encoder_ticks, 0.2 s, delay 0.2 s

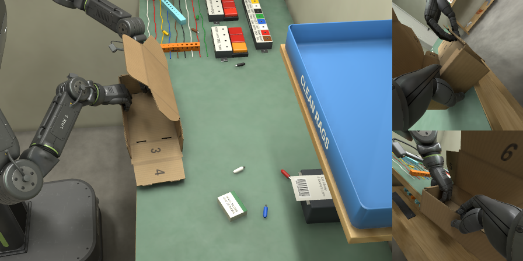R joints 19 44 -56 131 5 -60 66, 411 -62 922, 17 32 -93, 95 20 24, 0, tips 14 36 104, 18 46 104, 4 43 106, -11 40 102, -24 42 92. L joints 48 34 -68 93 75 -50 -45, 492 41 874, 17 -4 -98, -5 100 -5, 4, tips 12 -31 103, 18 -48 103, 3 -49 104, -11 -50 101, -23 -50 92. Torso joints 788. Base. Camera 454 -1079 1835, 13 68 -72, 98 -18 0
2264,2554,1414,3543,2102,1370,2795,0,14,36,104,18,46,104,4,43,106,-11,40,102,-24,42,92,2592,2440,1272,3106,2902,1478,1540,4,12,-31,103,18,-48,103,3,-49,104,-11,-50,101,-23,-50,92,788,0,0,2048

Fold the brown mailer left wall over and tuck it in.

2265,2552,1415,3535,2105,1374,2794,0,12,57,93,17,35,99,4,33,100,-9,35,99,-24,42,92,2571,2437,1272,3079,2920,1505,1493,0,15,-48,96,18,-43,101,3,-47,103,-10,-49,101,-22,-49,91,786,0,0,2048
